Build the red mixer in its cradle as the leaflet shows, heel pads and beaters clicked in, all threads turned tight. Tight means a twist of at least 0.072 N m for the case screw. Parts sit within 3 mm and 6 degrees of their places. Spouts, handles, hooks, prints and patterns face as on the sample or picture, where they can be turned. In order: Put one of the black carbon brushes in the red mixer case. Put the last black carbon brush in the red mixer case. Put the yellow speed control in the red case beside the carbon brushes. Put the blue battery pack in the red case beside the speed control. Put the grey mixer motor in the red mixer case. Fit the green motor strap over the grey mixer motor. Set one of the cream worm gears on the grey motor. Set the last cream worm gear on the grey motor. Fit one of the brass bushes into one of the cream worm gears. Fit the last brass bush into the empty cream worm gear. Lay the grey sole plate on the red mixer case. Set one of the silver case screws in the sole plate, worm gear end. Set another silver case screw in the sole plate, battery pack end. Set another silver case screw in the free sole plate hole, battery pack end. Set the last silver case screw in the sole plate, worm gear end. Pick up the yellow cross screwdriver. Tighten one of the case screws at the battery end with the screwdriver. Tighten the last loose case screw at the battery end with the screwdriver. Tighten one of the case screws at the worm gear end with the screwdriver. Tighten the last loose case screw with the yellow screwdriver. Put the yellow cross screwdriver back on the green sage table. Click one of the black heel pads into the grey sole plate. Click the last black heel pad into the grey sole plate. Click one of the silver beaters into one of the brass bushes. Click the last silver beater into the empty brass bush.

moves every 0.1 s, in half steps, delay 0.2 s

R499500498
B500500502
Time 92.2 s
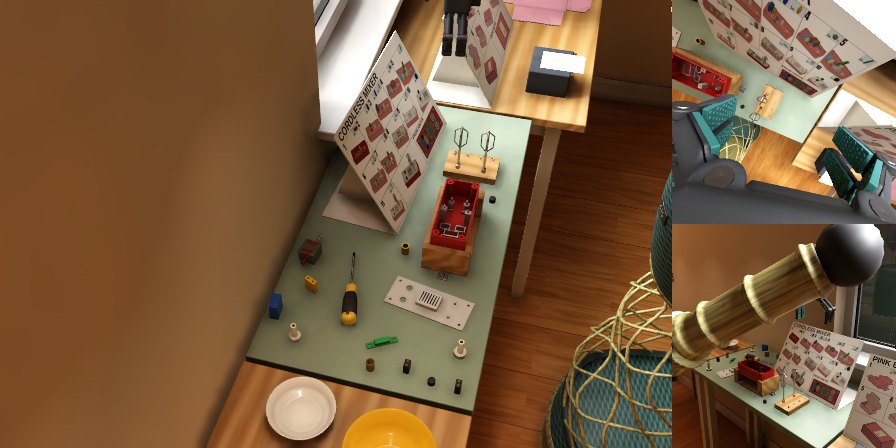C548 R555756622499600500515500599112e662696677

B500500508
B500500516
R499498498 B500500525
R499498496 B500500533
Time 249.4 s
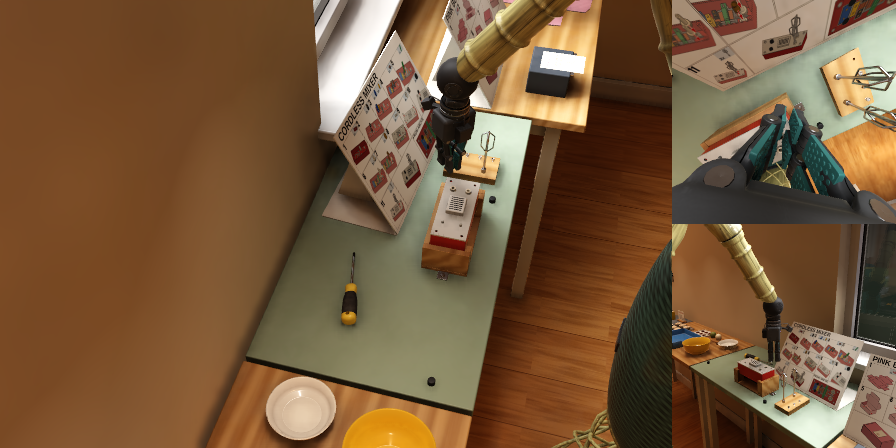C548 R550808575500600501589500546008e620654546

R499504498
hold
hold
R500500500
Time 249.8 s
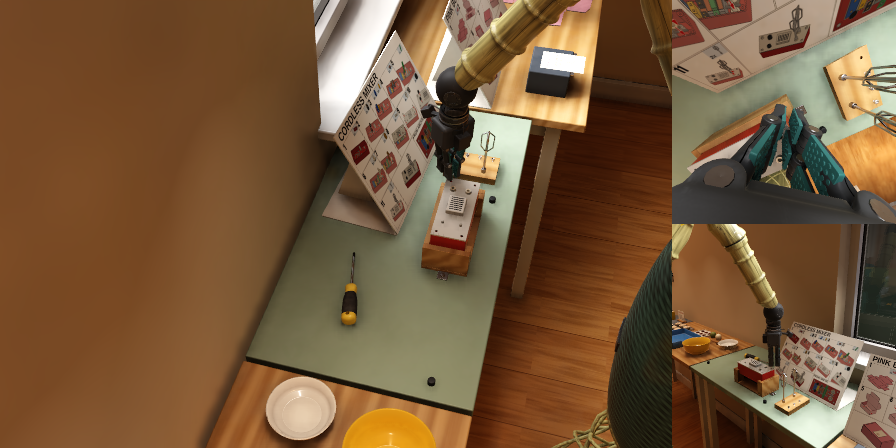C548 R550812575500600500589500546008e616657547

R499502498
R499506498
R499508498
R500508500
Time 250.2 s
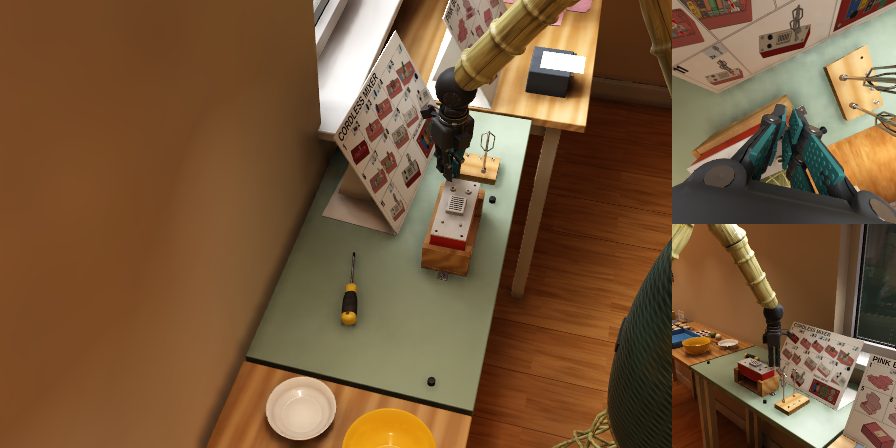C548 R550813575500600500589500546008e615658548

R500508500e501506510
R500508500e501506510
R500508500e497506505
R500508500e496504501
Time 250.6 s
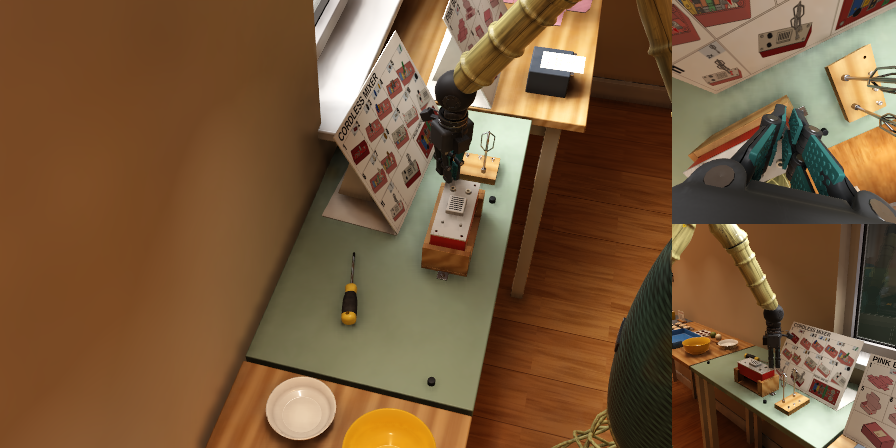C548 R550814575500600500589500546008e615659549

Re496502501
R499500498
hold
hold
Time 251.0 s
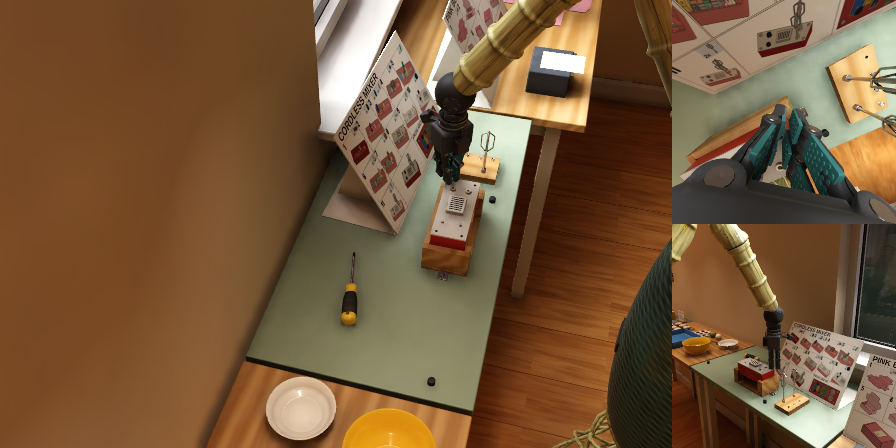C548 R550816575500600500589500546008e614659549

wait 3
R499500498500500500510
R501500497500500500505
R502498499
R500484500
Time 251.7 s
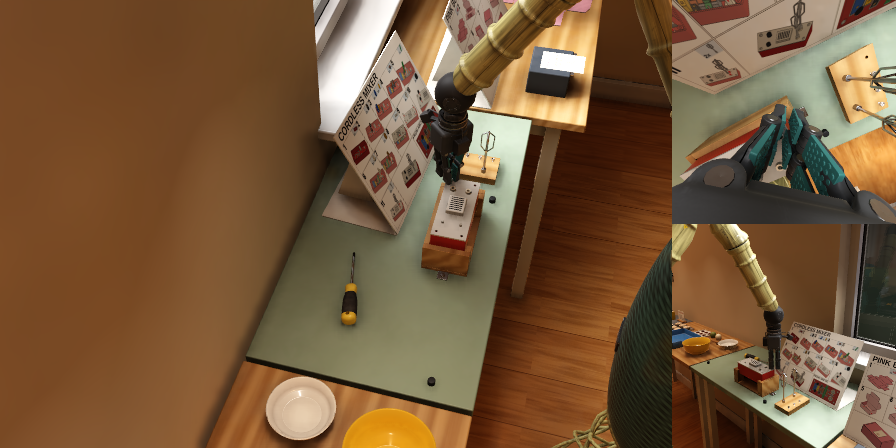C548 R550816575500600500589500546011e614659549

R500464500
R509446510500508500500
R525434523500518500532
R544440544500530500500
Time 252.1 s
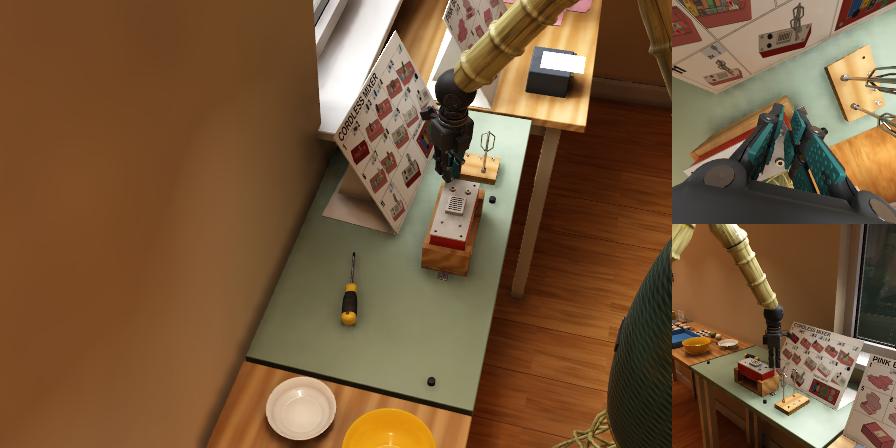C548 R550812575500600500589500546013e616657548

R562454566500540500500e561480499
R571470576500544500500e554488505
R575482581500546500500
R575494581500546500500
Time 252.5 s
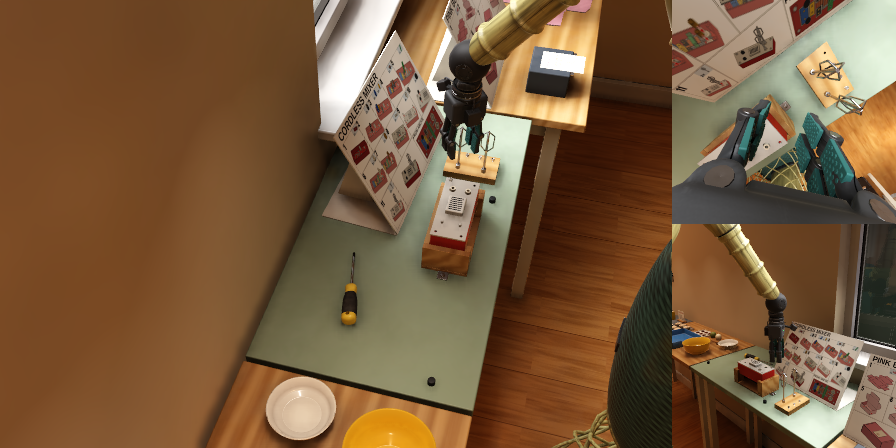C548 R559800584500600500596500527045e628652546

R574506579502546499500
R574522577502546499500
R568538572502544499500e501522534
R548560549501532497500
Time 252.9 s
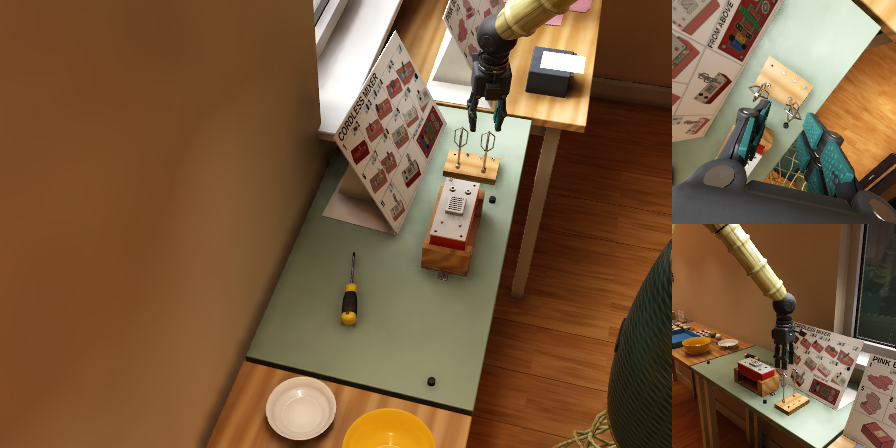C548 R576799603499600500599501488045e636652550

R523578524
R504584505
R497578499
R499564498
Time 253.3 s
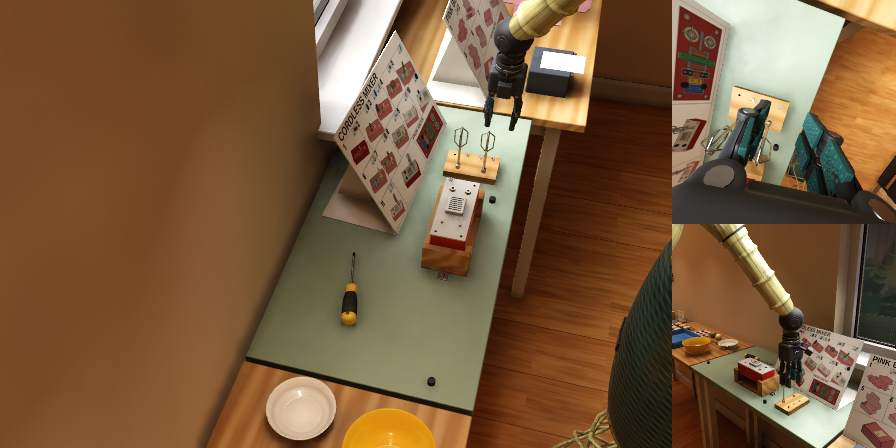C548 R585811612500600500595500470045e633658557

R502550499501500502500
R501530497
R501512497
hold
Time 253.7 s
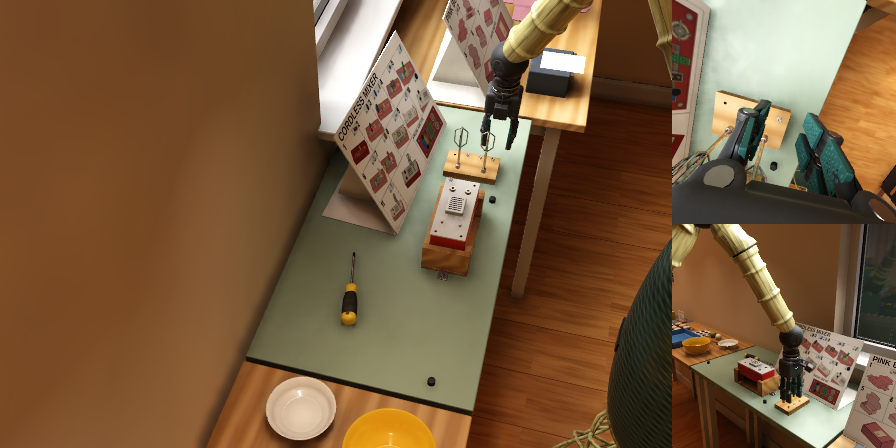C548 R585825613500600500595500470045e626665563

hold
hold
R498512501500500500472
R494528500
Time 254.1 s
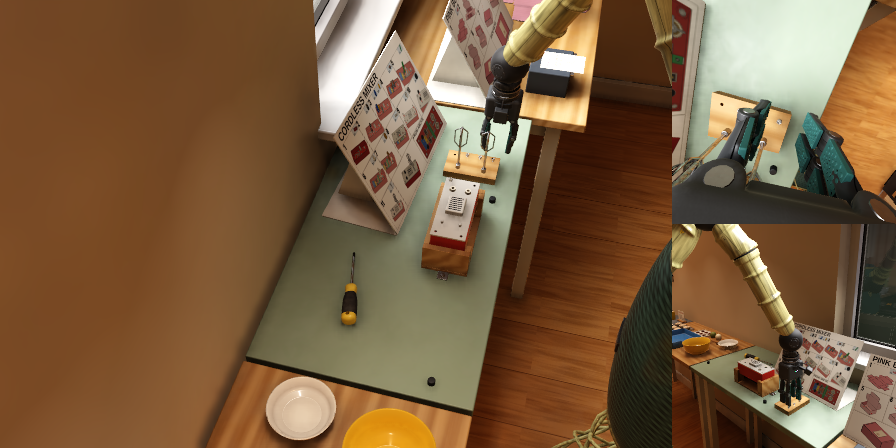C548 R585827612500600500595500470045e626666564

R494536500
R498536501
R500528500
R499518498e495514510
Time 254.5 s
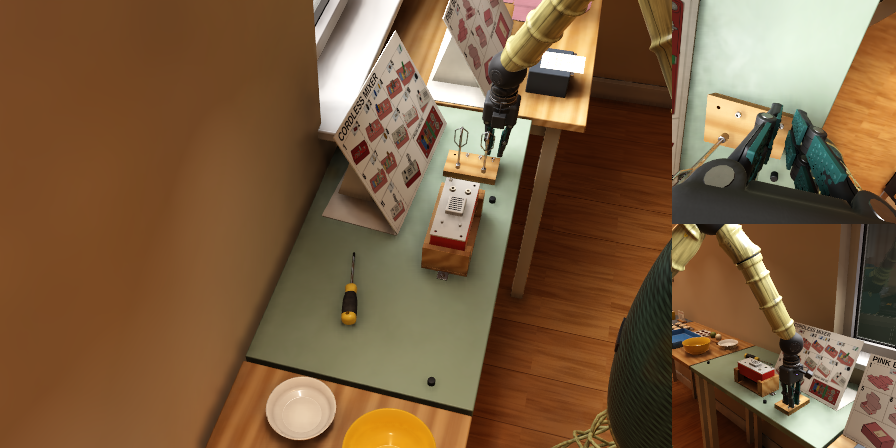C548 R584832613500600500595500470017e623670567

R499508498e500508506
R499502498500500500483e501502502
hold
hold
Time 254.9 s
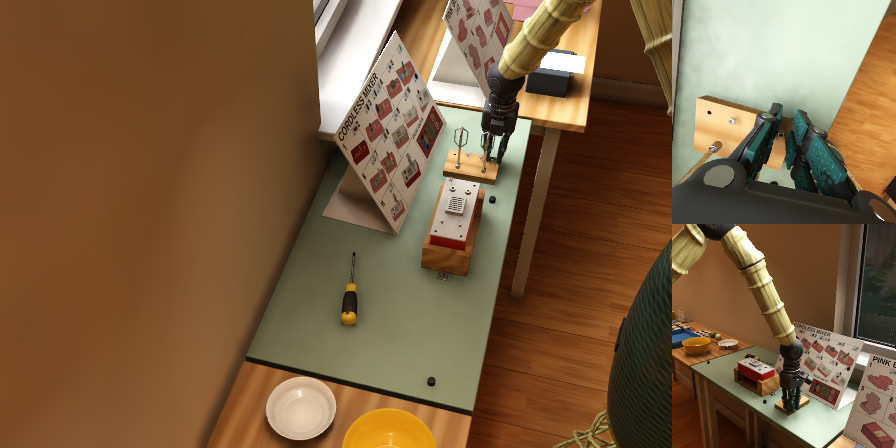C548 R584836613500600500595500470017e622673569

hold
R500494500
R500476500
R502454499
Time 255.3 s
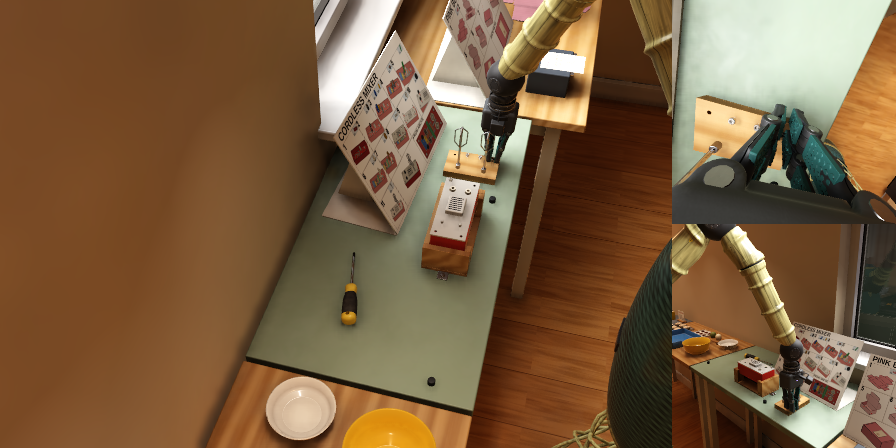C548 R584836613500600500595500470008e622673569

R501436497
R499426496e531456467
R499422496e532456464
R499420498e534456462
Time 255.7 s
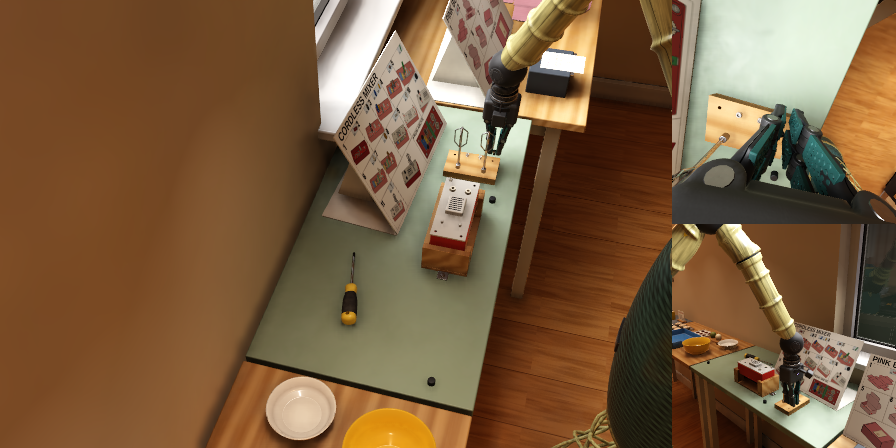C548 R584826613500600500595500470008e627665563

R500416500e534458462
R498416494500498500500e532458458
R486432463500484500500e525462456
R470454428499466498500e517466456
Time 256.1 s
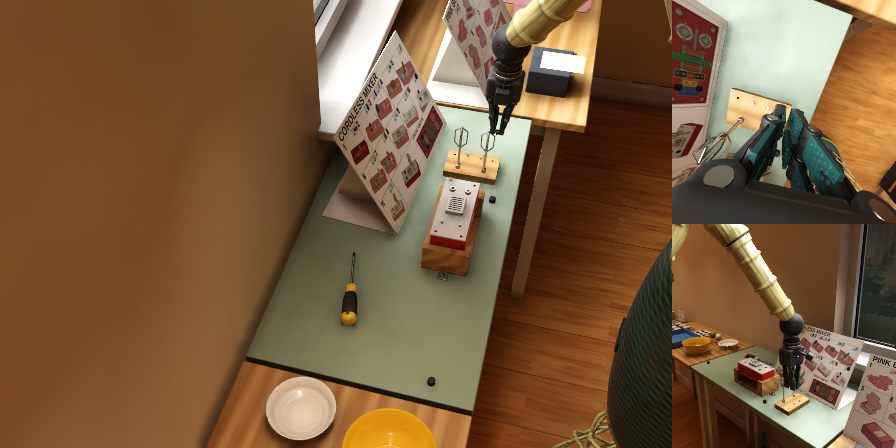C548 R584811613500600500595500470008e633658557

R459472406499450498500e512474465
R454486399499440498500e513480475
R456494399500436500500
R456498399498434501500
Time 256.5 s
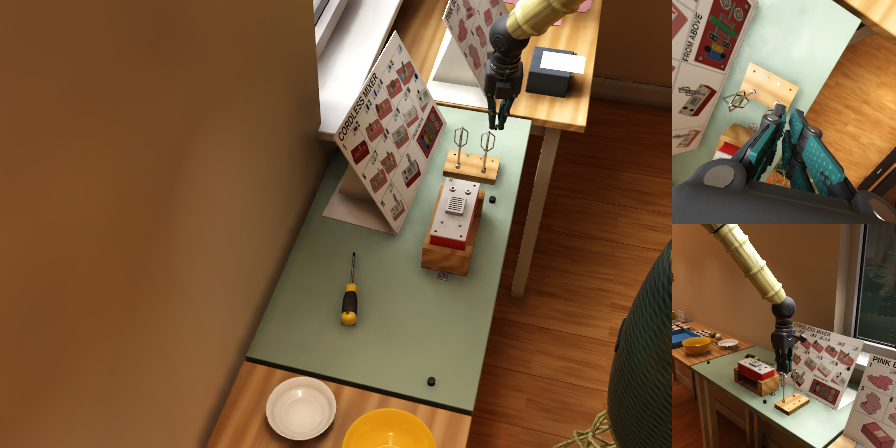C548 R579800600500600501600500493008e637650547

R455500397498434501500
R455502397497434499500e499498498
R454504397497434499500e495502504
R454508397498434501500e487504504
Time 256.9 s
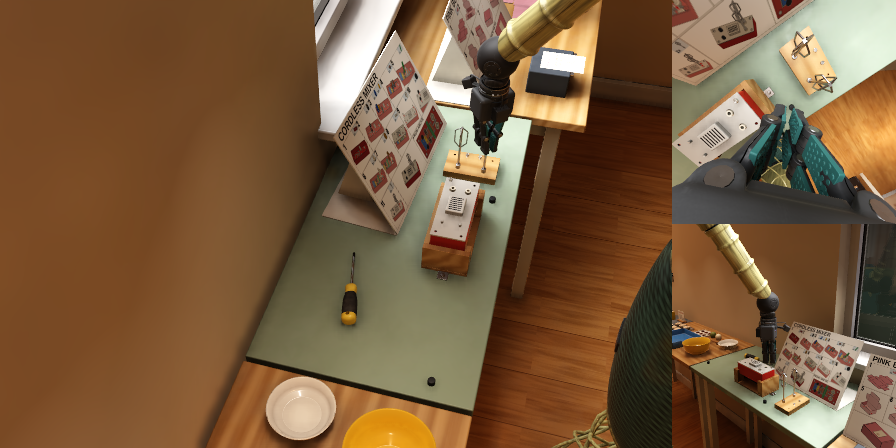C548 R570799578500600501592499540008e637648543

R455512397498434501500e480506504
R455512397498436501500e472510505
R455518397498434501500e464514506
R457522401498436501500
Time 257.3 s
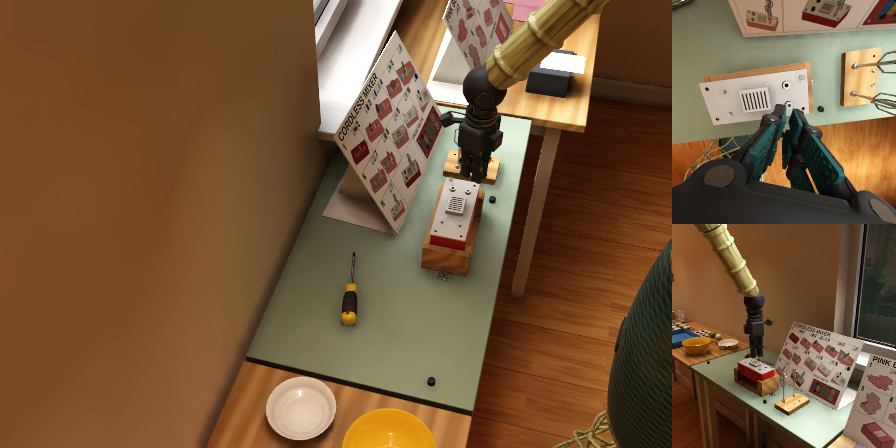C548 R560800556500600501562499579008e633648542

R460530410497440499500
R467538425497448499500
R478542452498468501500
R491538480
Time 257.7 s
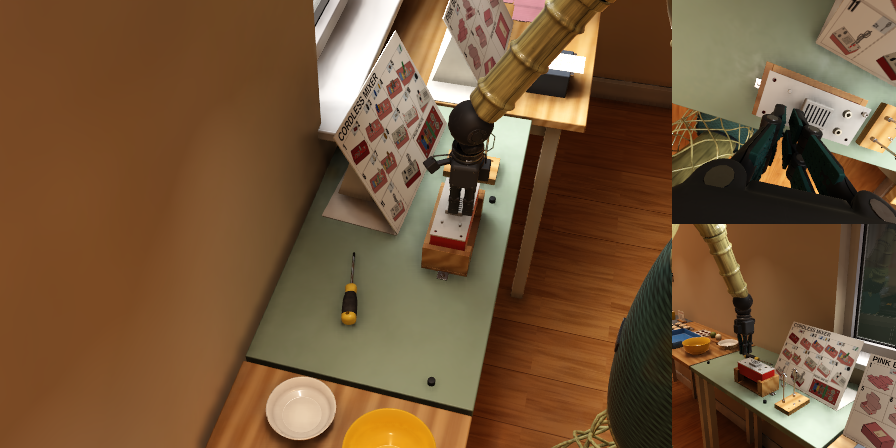C548 R552804535501600501519499598008e623650541

R498522494499498503500
R499508498
hold
hold
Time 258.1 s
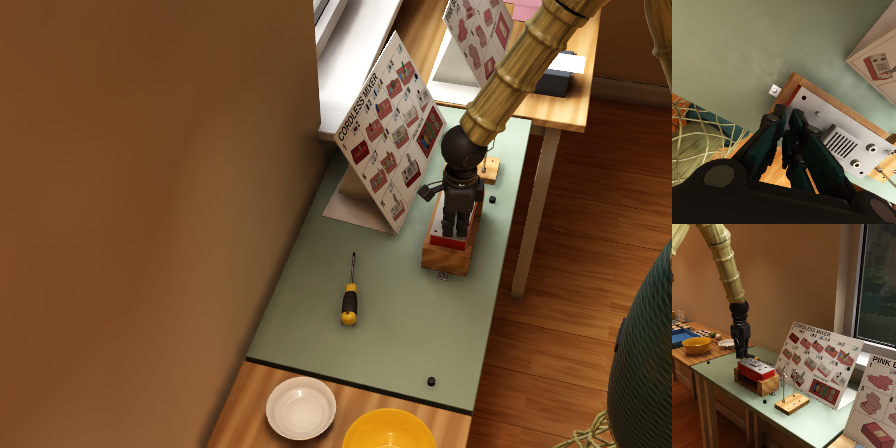C548 R549812529500600500505500600008e614654541

R501502502
R503506503499502498500
R505508503
R503508501
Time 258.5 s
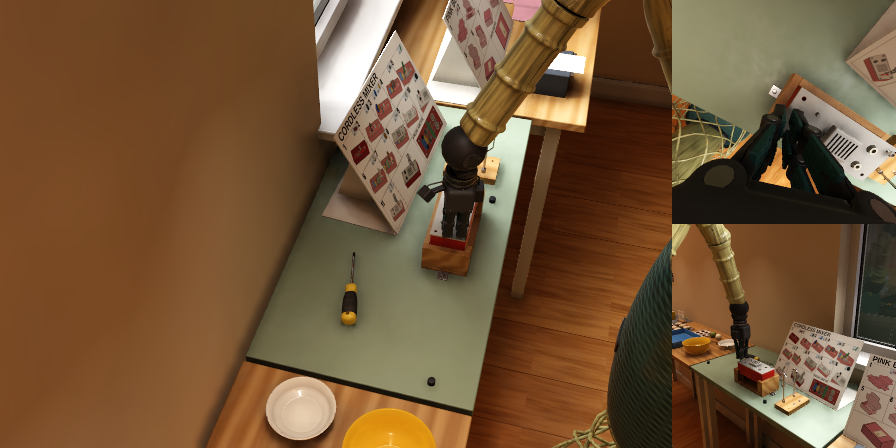C548 R549813529500600500505500600008e614654541

R500500500
hold
hold
hold
hold
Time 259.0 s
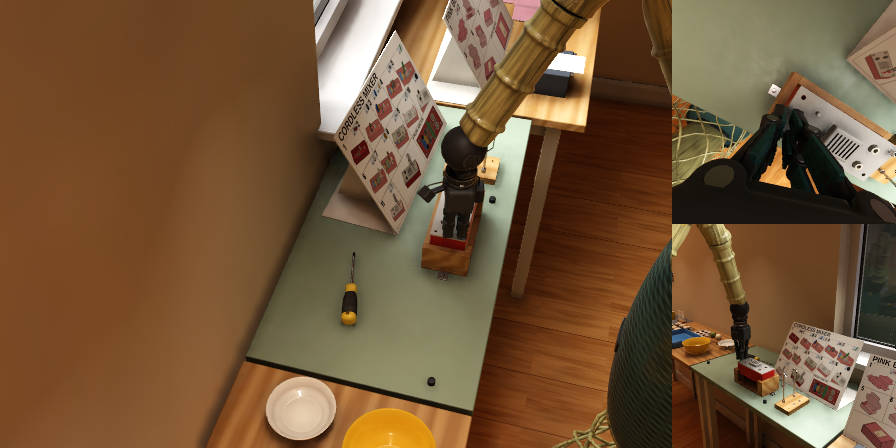C548 R549813529501600500505500600008e614654541

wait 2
R502498499
R502496499
R502500499
R502506499
R500510500
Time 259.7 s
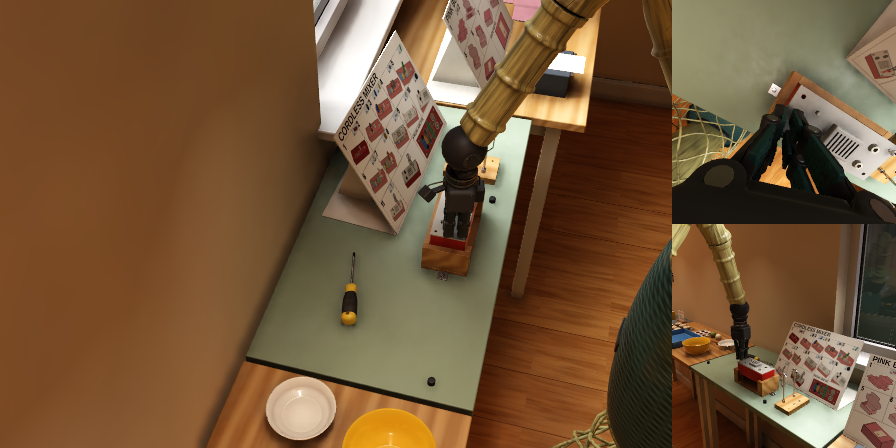C548 R550813529501600500505500600008e614654541

R500510500
R499512498
R500500500
hold
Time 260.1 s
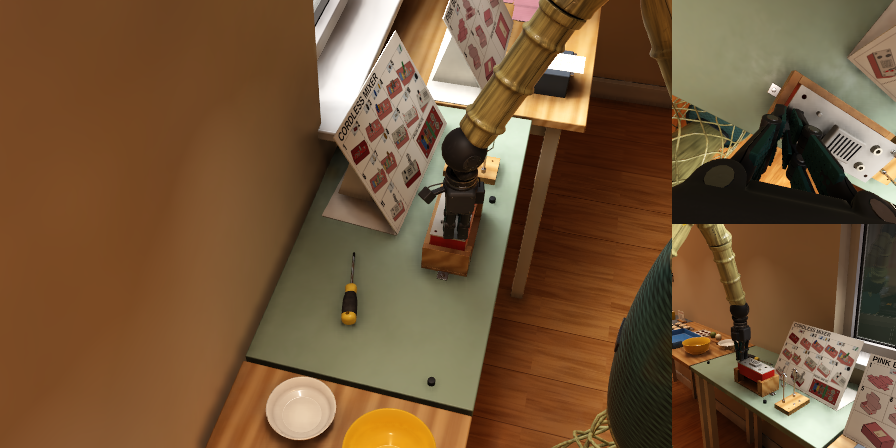C548 R550814529501600500505500600008e613655541

R500500500
hold
hold
hold
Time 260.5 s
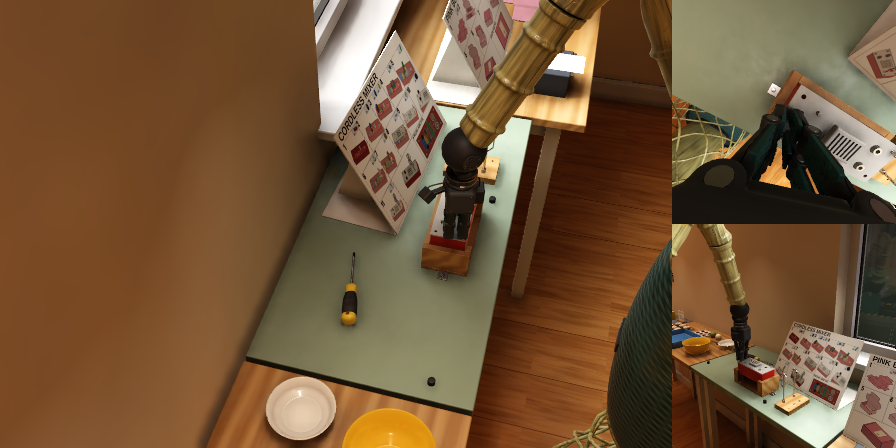C548 R550814529501600500505500600008e613655541

R499498498
R499496496
hold
R499500498
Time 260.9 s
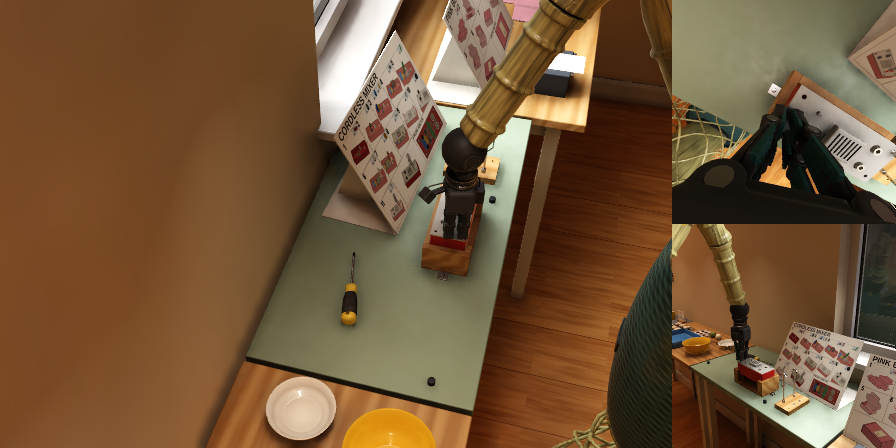C548 R550814529501600500505500600008e613654541

R499506498
R500508500
R500508500
R500500500
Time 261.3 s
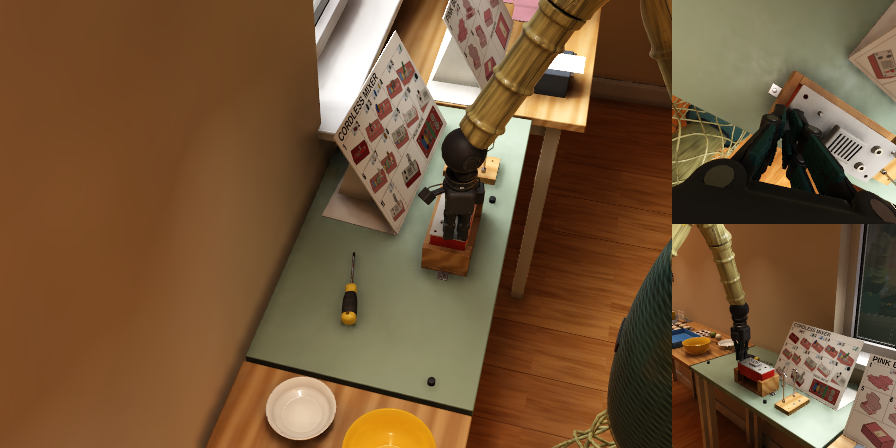C548 R550814529501600500505500600008e612655540

hold
hold
hold
hold
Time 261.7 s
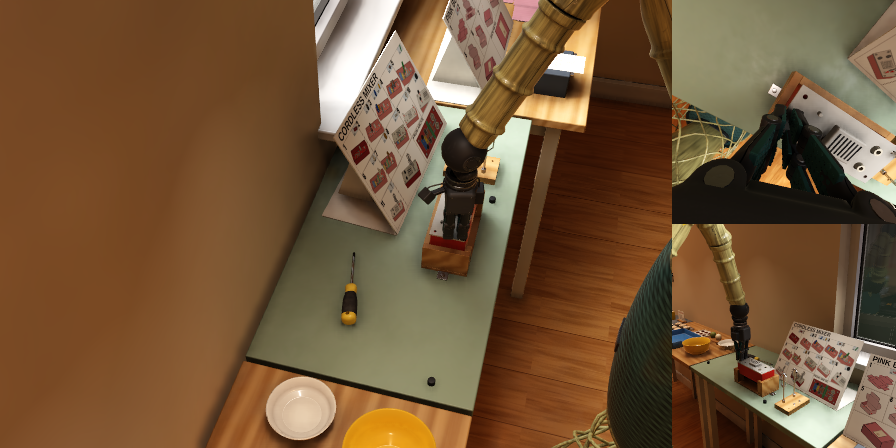C548 R550814529501600500505500600008e612655540

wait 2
R502498499
R502496499
R502498499
R500504500
R500508500
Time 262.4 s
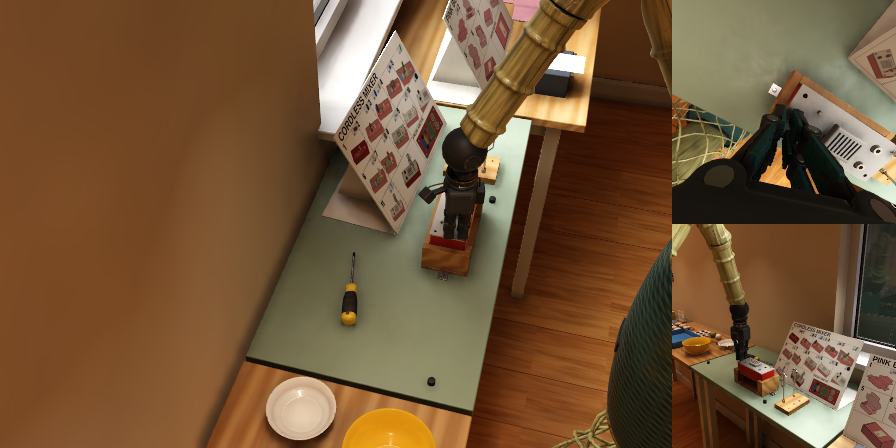C548 R550814529501600500505500600008e613654540

R500508500
R500500500
hold
hold
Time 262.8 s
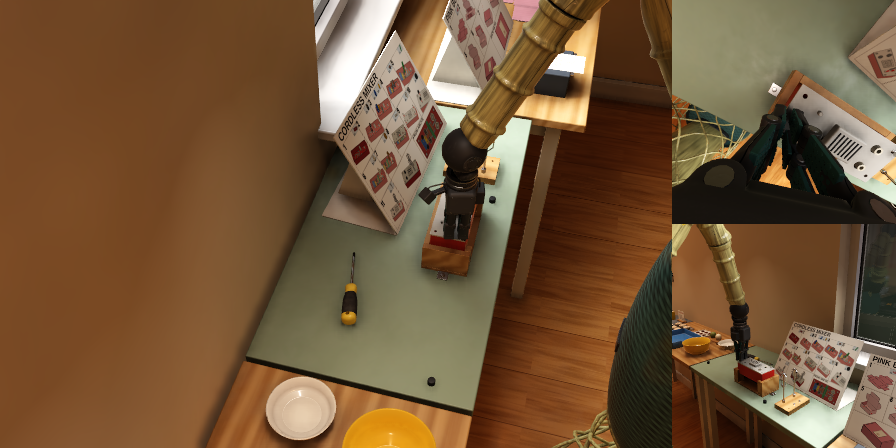C548 R550814529501600500505500600008e612655540

hold
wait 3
R498496501
R496496501
R498502501
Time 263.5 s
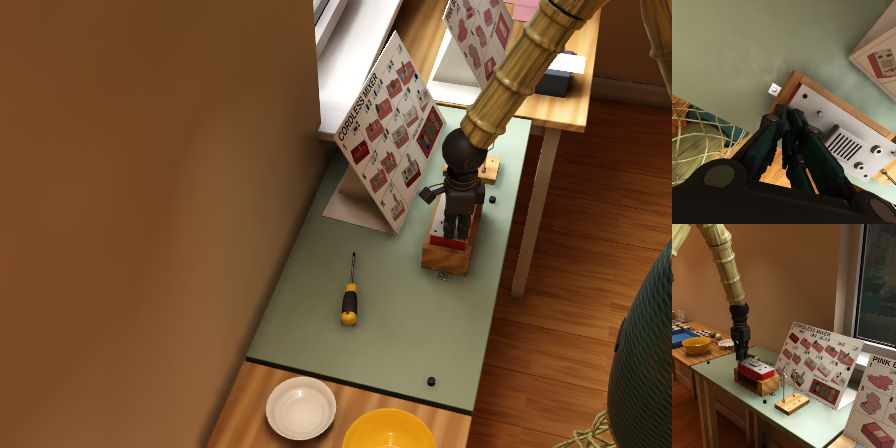C548 R550814529501600500505500600008e613654540

R500506500
R499508498
R499510498
R500500500
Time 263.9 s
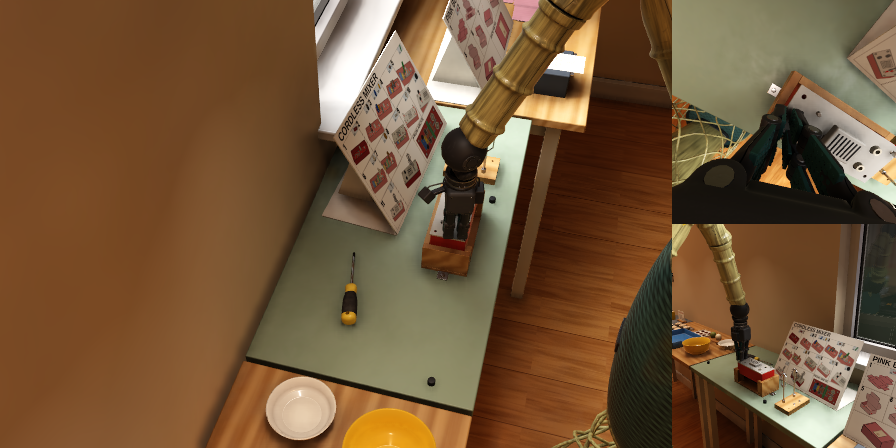C548 R550814529501600500505500600008e612655541

hold
R500500500
hold
hold
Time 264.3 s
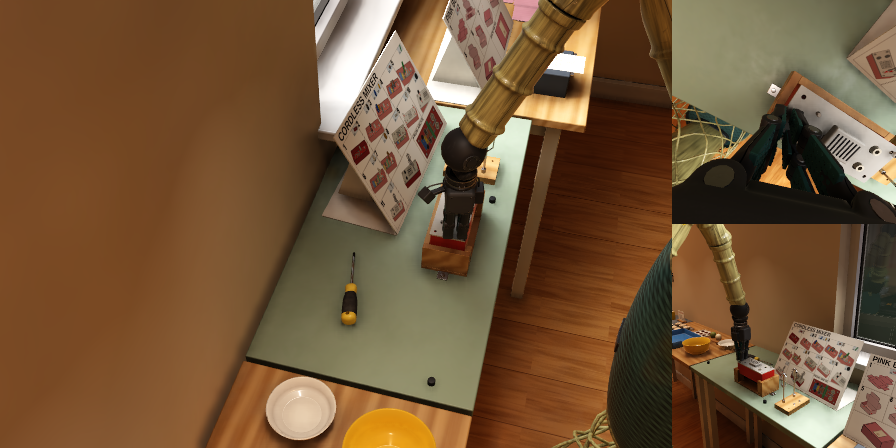C548 R550814530501600500505500600008e612655540

hold
hold
R502496499
R504496499
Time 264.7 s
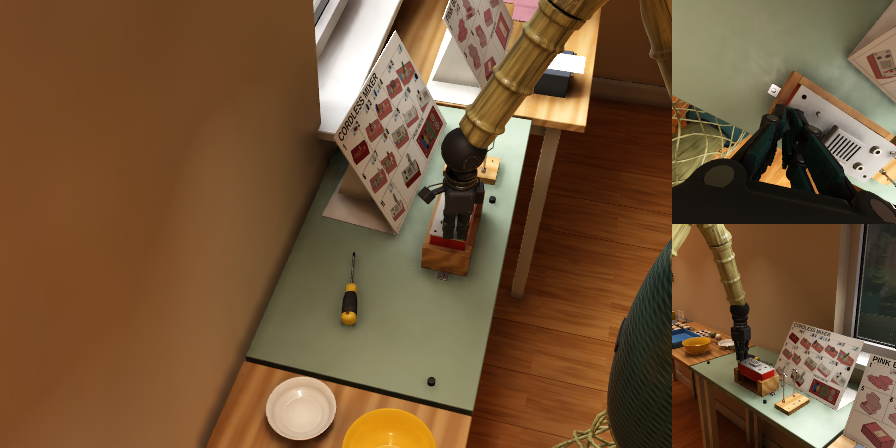C548 R550814529501600500505500600008e612655540

R504500499
R502506499
R500508500
R500508500
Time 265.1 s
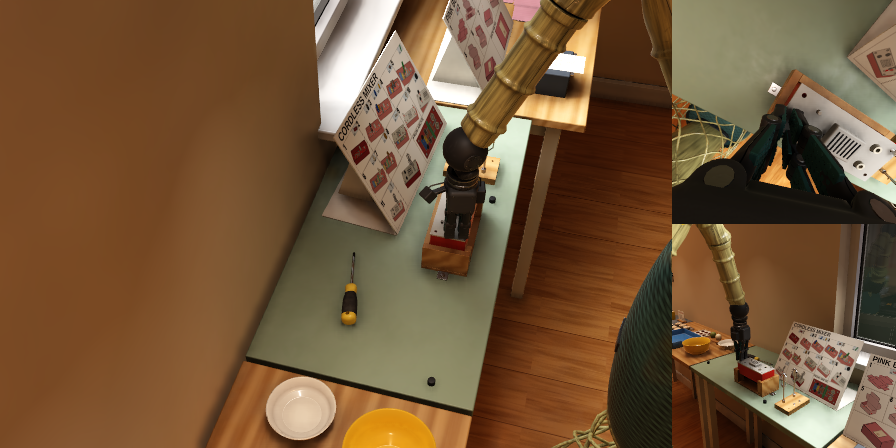C548 R550814529500600500506500600008e613654540

R499508498
R499500498
hold
hold
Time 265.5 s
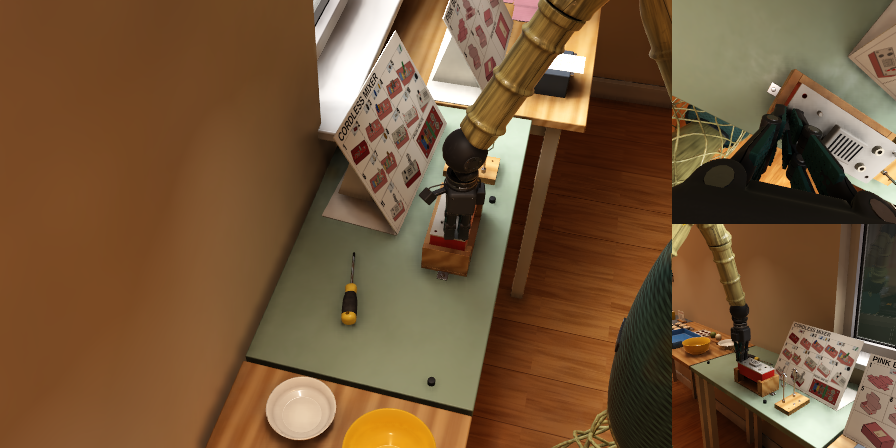C548 R550815530501600500505500600008e612655540

hold
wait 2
R499500498500500500510
R499500498500500500505
hold
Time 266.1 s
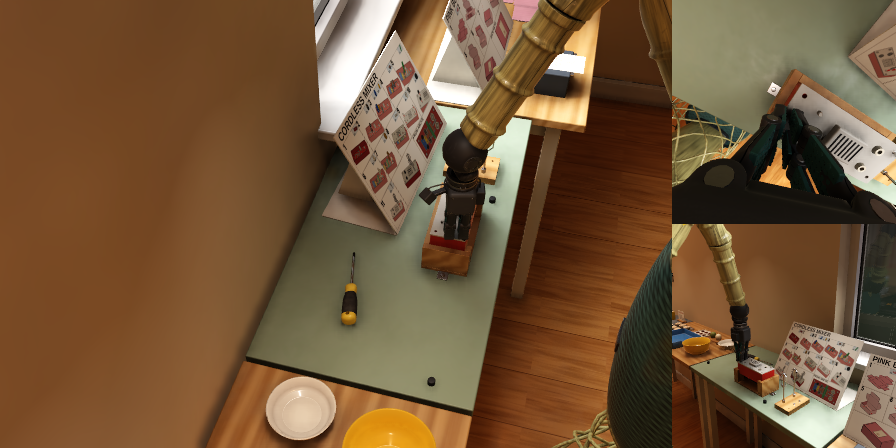C548 R550815529501600500505500600010e612655540

R500500500
R500492500
R500472500
R503452508500498500500
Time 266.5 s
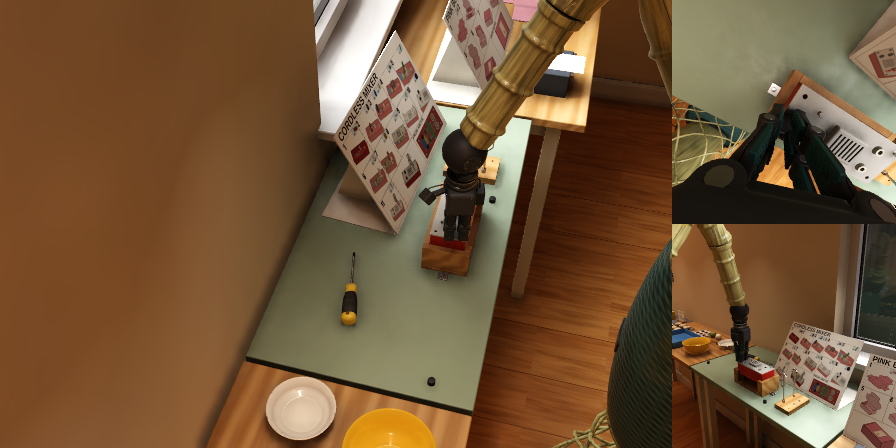C548 R550815529501600500505500600013e612655540

R511438526500492500500
R521436550500484500532
R529446577500478500500e605508564
R533458594500474500500
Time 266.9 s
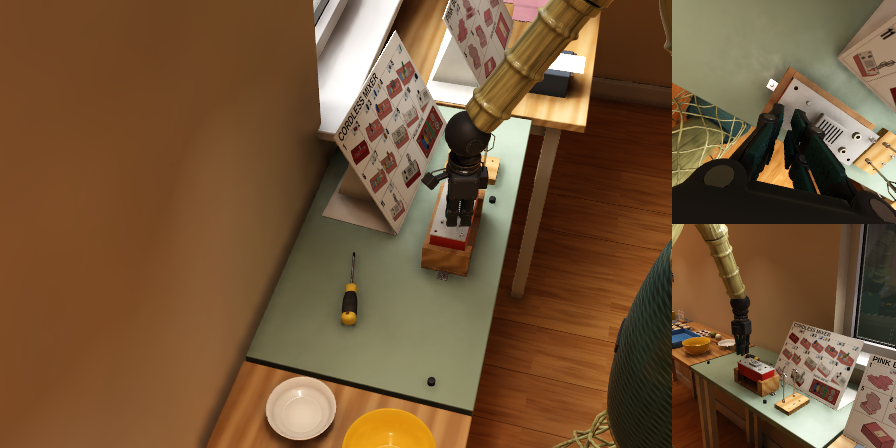C548 R551804533500600500501500600013e622652542

R536470602499472498500
R538478603501472497500
R539482605502472499500e587538560
R539486605502472499500e585544558
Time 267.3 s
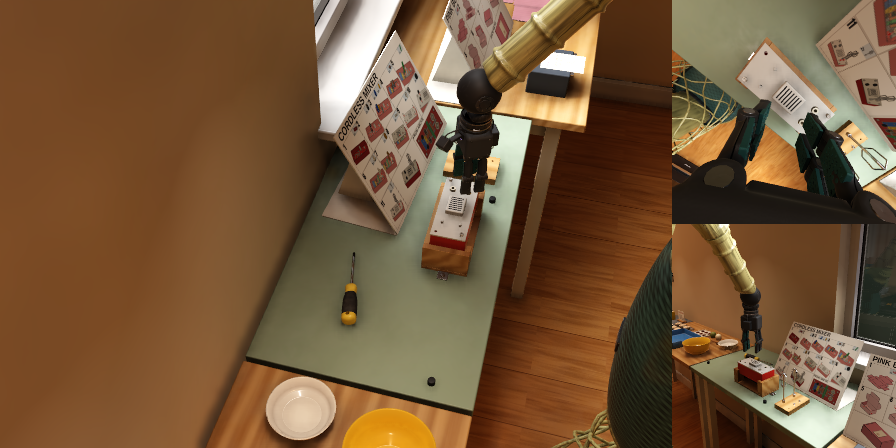C548 R558795553500600500482500598045e644655557

R539492607500472500500
R539496607502472499500
R539496605502470499500e564546542
R538498603501470497500e560550541
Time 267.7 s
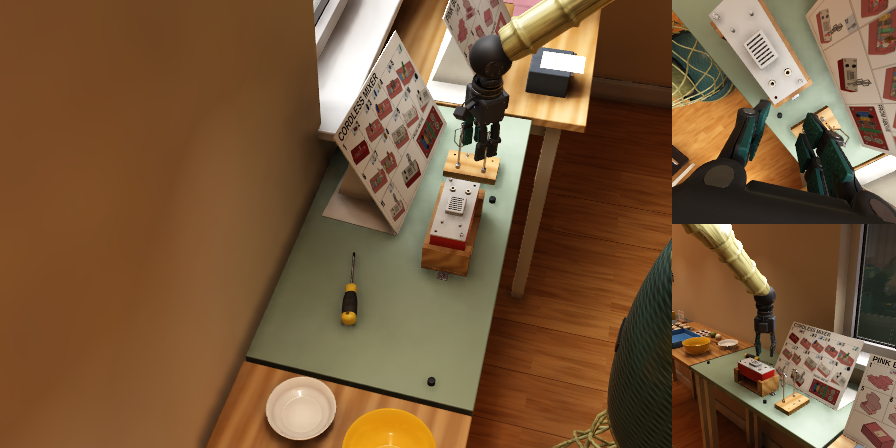C548 R568793579500600500460500591045e667667572

R539504607502472499500e554552537
R539510607502472499500e547552535
R539516605502472499500e541552535
R533530588502478499500e525550532
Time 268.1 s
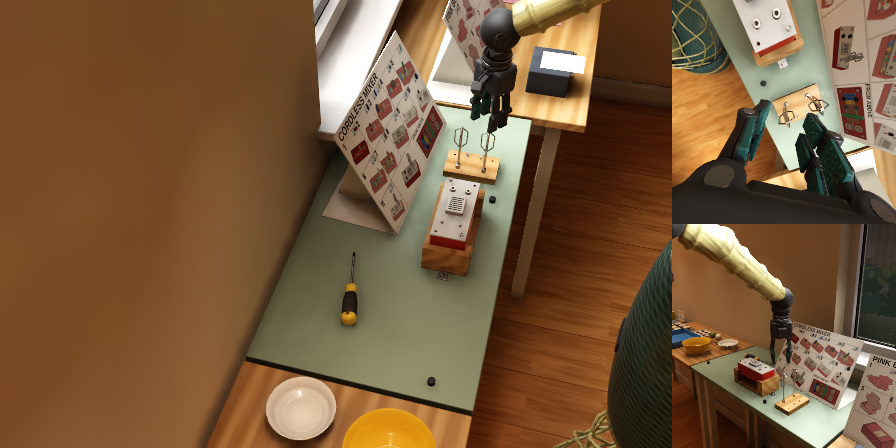C548 R575793599500600499443500582045e677676579

R519560553502488499500e501540527
R507580521e479532526
R501584504e472528524
R500580500e471526520
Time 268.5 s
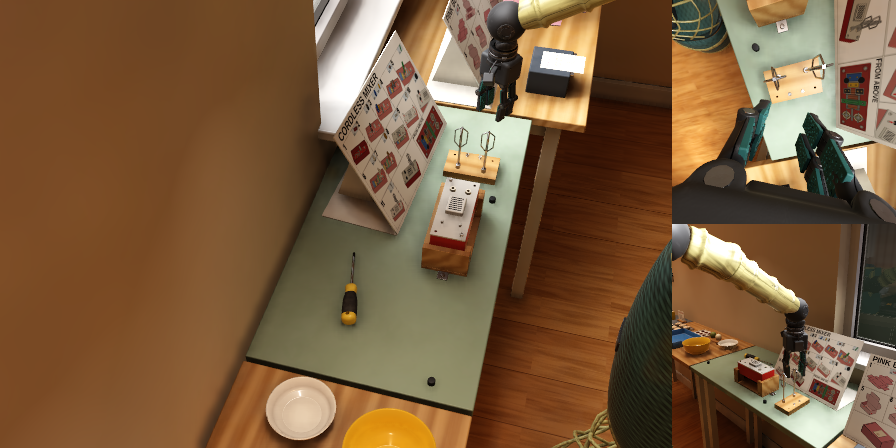C548 R580802614500600499433500574045e683687586

R501576497502500499500e471528520
R501570497e475526519
R500558500e480522515
R499540498e485516511
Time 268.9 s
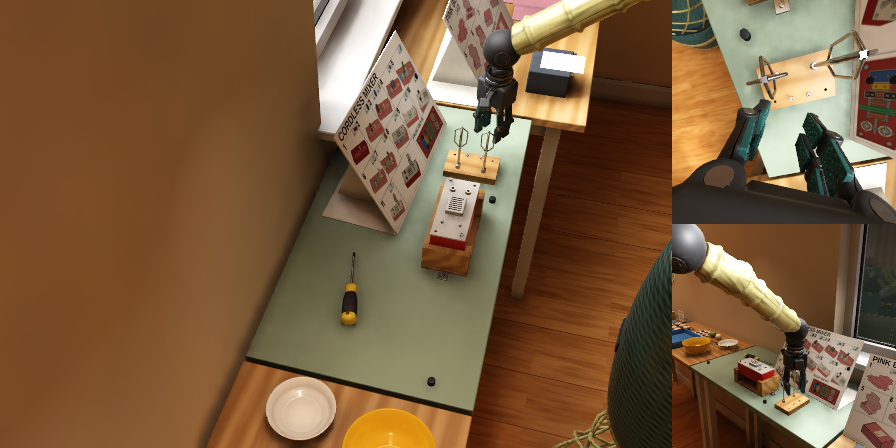C548 R580820615501600500433500574045e677693591

R499518498
hold
hold
hold
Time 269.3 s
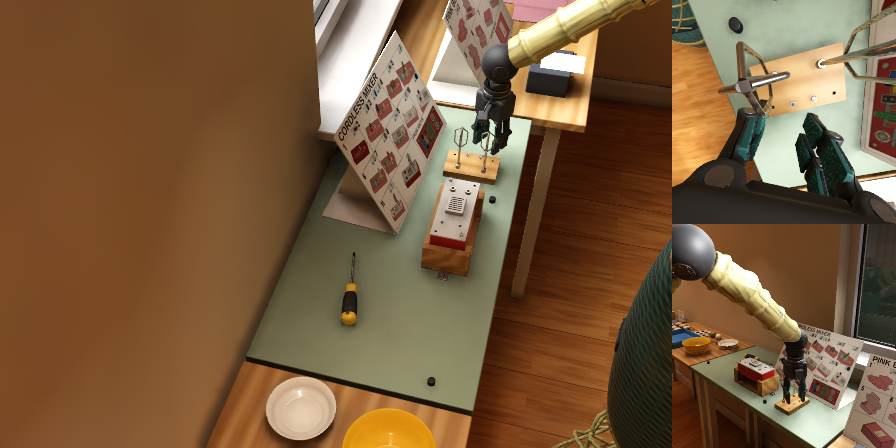C548 R580827615500600500433500574045e673696593

hold
hold
R499498496
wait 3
R497512503500500500477
R492526507
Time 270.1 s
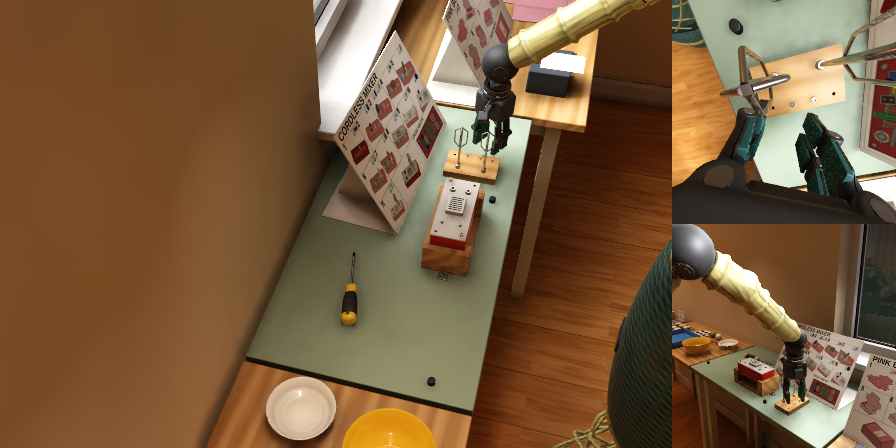C548 R580827615500600500433500574045e673696593

R492536507
R495536504
R498528501
R499518498
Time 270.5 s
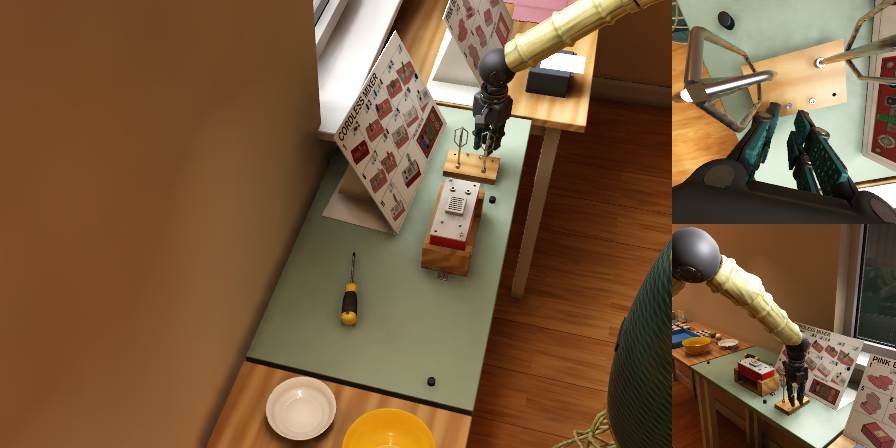C548 R579832616500600500433500574022e670698595

R499508498e501510504
hold
hold
hold
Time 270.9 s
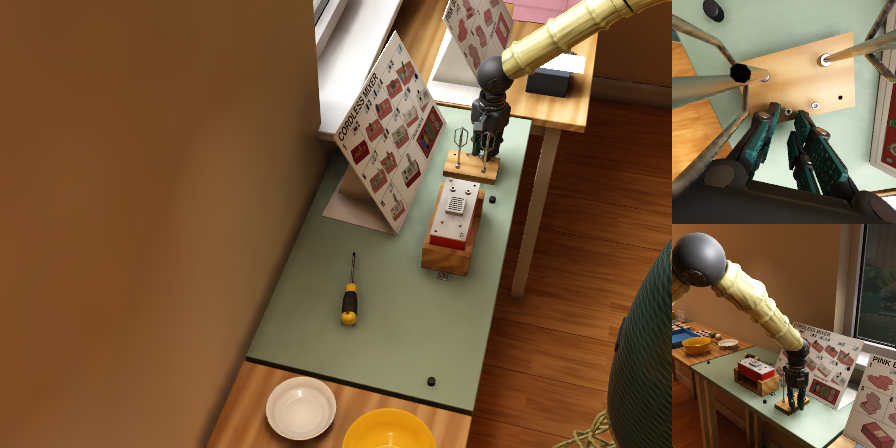C548 R579836616500600500433500574022e668701596

R499500498500500500478
hold
hold
hold
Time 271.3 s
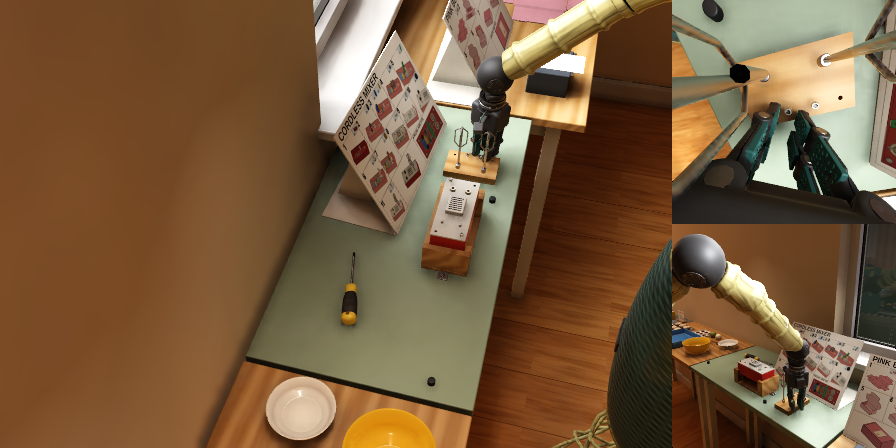C548 R579836616500600500433500574022e668701596

hold
hold
R499486498
R499466498
R499444498
